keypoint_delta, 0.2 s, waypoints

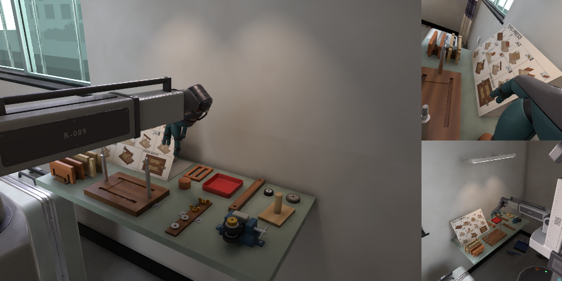R -131 412 994, -18 98 -6, -43 -2 90, 85, tips 15 -2 122, 24 97 121, 6 97 123, -9 32 78, -18 32 71. Base. Camera 597, 1 36 93, 100 -2 0

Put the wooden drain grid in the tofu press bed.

R529523536527504519507501498t500500500i500500500m500500500r500500500l501500501 B500500500
